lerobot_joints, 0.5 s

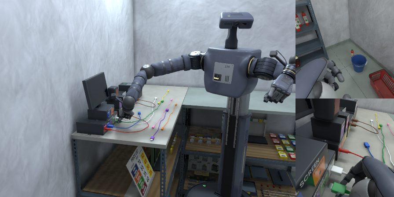R joints 76 40 -101 67 -116 109 12, 539 -448 38, 19 -44 -87, -89 -46 4, 7, tips 15 30 124, 16 60 126, 7 44 65, -10 43 57, -22 41 52. L joints 120 107 -96 133 -91 68 -121, 399 359 309, 17 -47 -86, -94 -34 0, 15, tips 17 -26 106, 17 -68 108, 7 -44 74, -10 -40 66, -21 -39 60. Torso joints 767. Base. Camera 1485 765 636, -67 -68 -29, -71 70 0
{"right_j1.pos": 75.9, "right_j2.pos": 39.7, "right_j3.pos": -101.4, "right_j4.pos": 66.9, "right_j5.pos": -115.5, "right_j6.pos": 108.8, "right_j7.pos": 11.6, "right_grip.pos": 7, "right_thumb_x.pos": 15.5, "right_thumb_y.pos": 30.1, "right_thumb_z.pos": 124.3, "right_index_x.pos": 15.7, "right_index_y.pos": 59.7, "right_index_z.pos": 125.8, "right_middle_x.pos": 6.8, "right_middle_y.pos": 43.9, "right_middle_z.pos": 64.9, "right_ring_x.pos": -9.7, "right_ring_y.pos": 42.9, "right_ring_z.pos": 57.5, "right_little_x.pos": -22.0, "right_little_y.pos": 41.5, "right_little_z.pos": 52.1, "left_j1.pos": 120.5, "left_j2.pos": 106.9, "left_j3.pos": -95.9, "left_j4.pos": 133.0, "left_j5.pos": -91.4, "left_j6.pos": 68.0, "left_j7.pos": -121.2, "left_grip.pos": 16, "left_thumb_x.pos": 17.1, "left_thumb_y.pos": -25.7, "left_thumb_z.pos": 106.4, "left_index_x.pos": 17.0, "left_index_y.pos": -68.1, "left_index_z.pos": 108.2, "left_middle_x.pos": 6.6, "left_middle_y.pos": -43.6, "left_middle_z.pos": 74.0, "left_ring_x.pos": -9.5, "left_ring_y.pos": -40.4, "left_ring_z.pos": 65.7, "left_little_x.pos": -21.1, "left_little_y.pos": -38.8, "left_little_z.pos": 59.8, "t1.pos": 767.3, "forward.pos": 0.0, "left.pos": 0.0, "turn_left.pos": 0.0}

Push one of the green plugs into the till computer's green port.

{"right_j1.pos": 76.0, "right_j2.pos": 39.9, "right_j3.pos": -101.2, "right_j4.pos": 66.3, "right_j5.pos": -115.7, "right_j6.pos": 108.0, "right_j7.pos": 10.8, "right_grip.pos": 0, "right_thumb_x.pos": 16.5, "right_thumb_y.pos": 37.5, "right_thumb_z.pos": 122.4, "right_index_x.pos": 16.8, "right_index_y.pos": 52.4, "right_index_z.pos": 123.7, "right_middle_x.pos": 6.8, "right_middle_y.pos": 44.0, "right_middle_z.pos": 65.1, "right_ring_x.pos": -9.8, "right_ring_y.pos": 42.9, "right_ring_z.pos": 57.5, "right_little_x.pos": -21.6, "right_little_y.pos": 41.7, "right_little_z.pos": 51.7, "left_j1.pos": 120.4, "left_j2.pos": 106.9, "left_j3.pos": -95.9, "left_j4.pos": 133.0, "left_j5.pos": -91.4, "left_j6.pos": 68.0, "left_j7.pos": -121.2, "left_grip.pos": 16, "left_thumb_x.pos": 17.0, "left_thumb_y.pos": -25.6, "left_thumb_z.pos": 106.4, "left_index_x.pos": 16.8, "left_index_y.pos": -68.1, "left_index_z.pos": 108.1, "left_middle_x.pos": 6.6, "left_middle_y.pos": -43.6, "left_middle_z.pos": 74.1, "left_ring_x.pos": -9.5, "left_ring_y.pos": -40.0, "left_ring_z.pos": 65.4, "left_little_x.pos": -20.9, "left_little_y.pos": -38.8, "left_little_z.pos": 60.0, "t1.pos": 767.3, "forward.pos": 0.0, "left.pos": 0.0, "turn_left.pos": 0.0}
